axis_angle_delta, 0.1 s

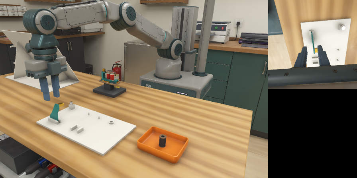R 745 -117 108, 0 0 -100, -100 0 0, 25. Base. Camera 1090 413 353, -79 -50 -36, -54 84 1

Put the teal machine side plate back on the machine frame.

position: 0.0 0.0 -0.3; rotation: 0.07 -0.14 -0.99 0.1
base: 0.0 0.0 0.0
